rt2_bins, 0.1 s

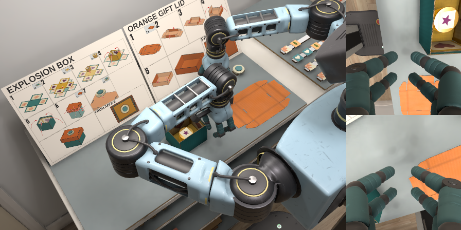R 513 -36 964, 1 0 -100, -40 -92 -1, 22, tips 19 -20 131, 19 19 130, -19 20 130, -19 -18 130. L 360 79 965, 0 0 -100, 100 -5 0, 18, tips 19 18 130, 19 -16 130, -19 -17 130, -19 16 130. Base. Camera -110 489 1870, 53 -29 -80, -57 -82 -8

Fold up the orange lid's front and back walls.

0 129 117 125 128 128 137 222 128 128 128 128 128 128 128 128 128 128 128 128 124 111 125 128 129 101 238 128 128 128 128 127 128 128 127 128 128 129 128 128 128 128
